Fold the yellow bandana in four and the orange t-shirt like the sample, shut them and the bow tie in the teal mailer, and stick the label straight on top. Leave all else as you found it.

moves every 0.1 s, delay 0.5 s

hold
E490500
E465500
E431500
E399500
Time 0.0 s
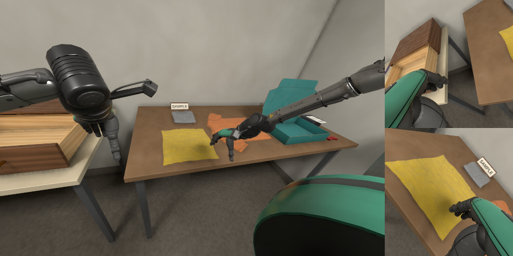C532 R541592358500600499442501582096t515488623i521606624m504606625r487607622l472604602e584483289 L450559321500600500558500418096t515512623i521394624m504394625r487393622l472396602e402527243 E464524

E379500
E378500
E396500
E430500
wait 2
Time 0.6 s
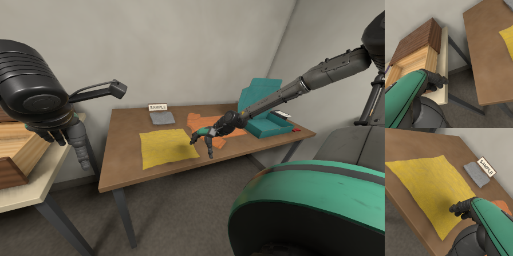C530 R513593364500600499427501568096t515488623i521606624m504606625r487607622l472604602e569484306 L431560309500600500573500432096t515512623i521394624m504394625r487393622l472396602e401528223 E452524

hold
hold
hold
hold
hold
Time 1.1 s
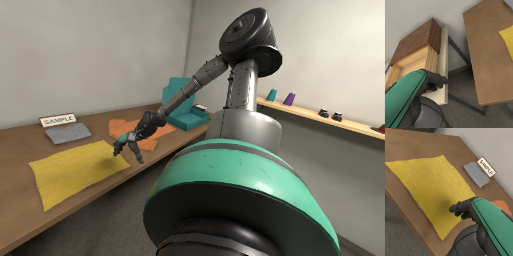C526 R447595355501600500403501525096t515488623i521606624m504606625r487607622l472604602e524485330 L401562268500600500597499475096t515512623i521394624m504394625r487393622l472396602e415529178 E424524

E511501
E534505
E566509
E599515
E628519
E649522
E660523
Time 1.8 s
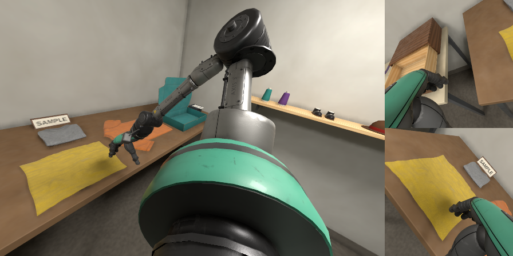C526 R447595355501600500403501525096t515488623i521606624m504606625r487607622l472604602e524485330 L401562268500600500597499475096t515512623i521394624m504394625r487393622l472396602e415529178 E424524

E661523
E650522
E629519
E599515
E562510
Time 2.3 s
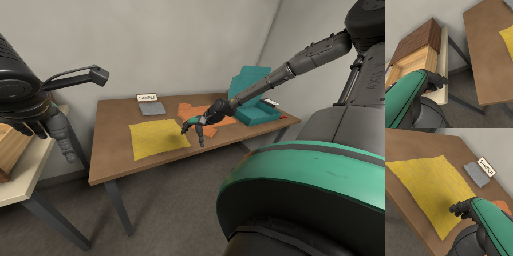C536 R523591364500600499432501573096t515488623i521606624m504606625r487607622l472604602e575482301 L437558315500600500568499427096t515512623i521394624m504394625r487393622l472396602e401526231 E456529

hold
hold
hold
hold
hold
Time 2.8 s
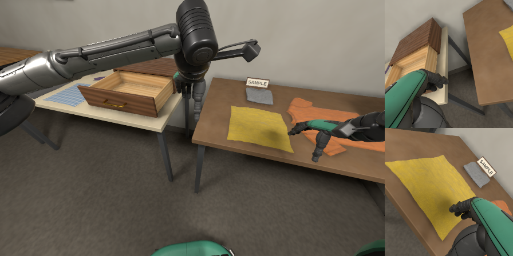C544 R603588318500600499494501600096t515488623i521606624m504606625r487607622l472604602e603479237 L506555335500600499506499400096t515512623i521394624m504394625r487393622l472396602e424523293 E496535

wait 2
B503495494
B509484481
B516471464
B521459450
B525449440
B528443434
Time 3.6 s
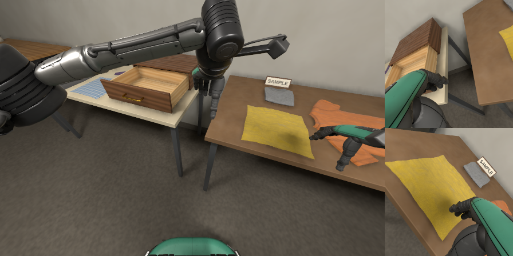C545 R609588311500600499501501600096t515488623i521606624m504606625r487607622l472604602e603478230 L513555334500600499499499400096t515512623i521394624m504394625r487393622l472396602e429522298 E500536

B529443432
R500499499 B527446435
B523453442
B519462454
B513475469
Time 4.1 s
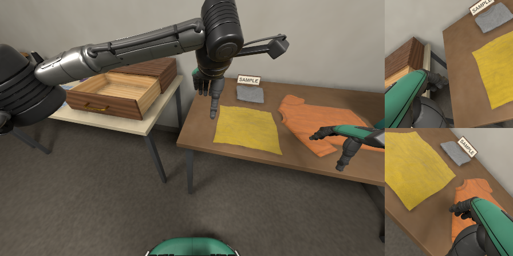C545 R609588311500600499501501600096t515488623i521606624m504606625r487607622l472604602e600478230 L513555334500600499499499400096t515512623i521394624m504394625r487393622l472396602e424522295 E500536

B507488485
hold
L494498498
hold
hold
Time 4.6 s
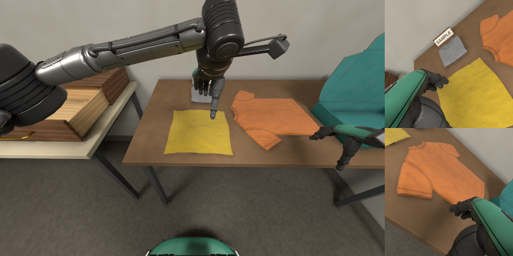C545 R608588311499600499501501600096t515488623i521606624m504606625r487607622l472604602e601478230 L513555334499600499499499400096t515512623i521394624m504394625r487393622l472396602e425522296 E500536

hold
hold
hold
hold
hold
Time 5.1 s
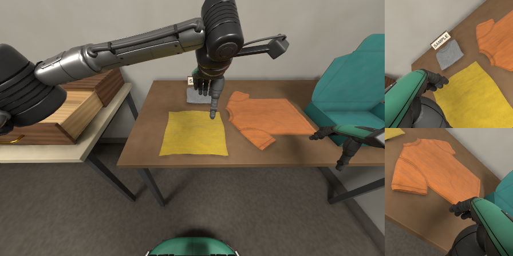C545 R609587311500600499501501600096t515488623i521606624m504606625r487607622l472604602e604478230 L513555334500600500499500400096t515512623i521394624m504394625r487393622l472396602e430522299 E500536

hold
L495500505t500495501i500505501m500505500r500505500l500503502
L488501510t500490501i500510501m500511500r500511500l500508504
L482502515t500489501i500512501m500512500r500512500l500509505
L480503517t500487500i500512500m500512500r500512500l501508504
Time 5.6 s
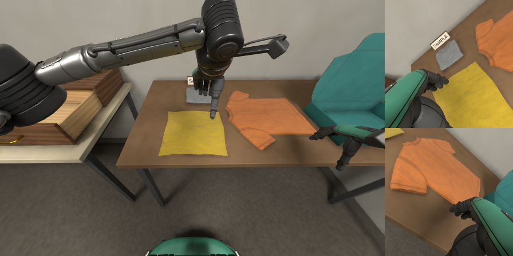C545 R609588311500600499501501600096t515488623i521606624m504606625r487607622l472604602e604478230 L513555334500600499499499400096t515512623i521394624m504394625r487393622l472396602e429522298 E500536

L478505520t500488500i500511500m500512500r500512500l501506503
L476506522t500488500i500511500m500512500r500512500l501509502
L474508524t500487500i500512500m500512500r500512500l500511502
L474510525t500489500i500511500m500511500r500511500l500512501
L474512525t500491500i500504500m500502500r500505500l500507500
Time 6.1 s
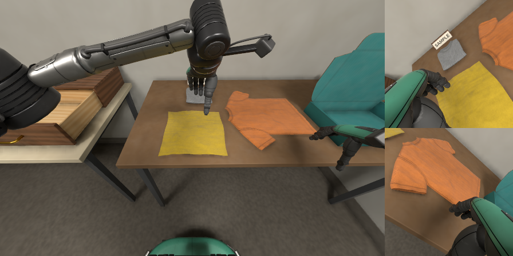C545 R609588311500600499501501600096t515488623i521606624m504606625r487607622l472604602e603478230 L508555339500600499499499400081t515502624i521406626m504405625r488405622l472404606e426523298 E500536

L474514526t500501500i500501500m500501500l500500499e487505495
L475515527t500499500i500502500m500503500r500502500l500503500
L475515527t500491498i500508499m500505499
L477517526501500500500t500499500i500502500m500502500l500503500
L478518526t500494499i500504499m500502499l500501500
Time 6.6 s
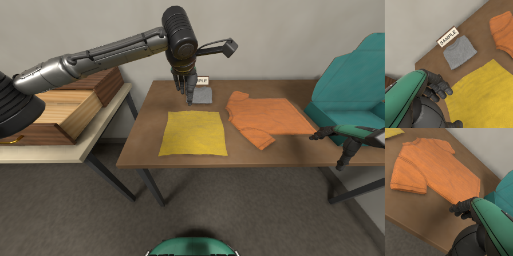C545 R609588311500600499501501600096t515488623i521606624m504606625r487607622l472604602e603478230 L496559351500600499499499400045t515483624i521423626m504423625r488423622l473419610e417527296 E500536

L480520525t500503501i500497501m500500501
L481523524i500498500
L483524523
L485526521t500502500
L487525520e503507501
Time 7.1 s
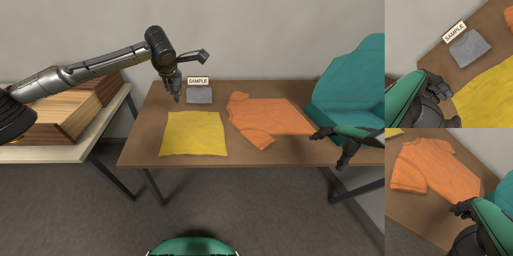C545 R609588311500600499501501600096t515488623i521606624m504606625r487607622l472604602e603478230 L484568364500600500499500400037t515478624i521428625m504425625r488425622l473423609e412530294 E500536

L488526518
L490523516
L491522514
L493519512
L495516510
